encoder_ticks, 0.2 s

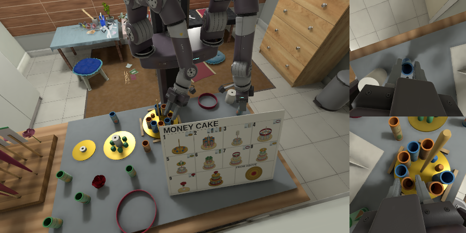R joints -31 9 59 89 -64 39 143, 411 -125 89, 33 -46 -82, -81 -59 0, 36. L joints -2 18 43 96 -47 22 107, 438 235 80, 15 27 -95, 87 -49 0, 29. Torso joints 666. Base. Camera 885 -193 725, -58 11 -81, 22 97 -3
1695,2156,2721,3060,1315,2489,3670,36,2022,2251,2537,3137,1513,2297,3264,29,666,0,0,2048

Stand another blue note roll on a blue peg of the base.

1695,2156,2721,3060,1316,2489,3669,42,2022,2251,2536,3137,1513,2298,3264,28,666,0,0,2048
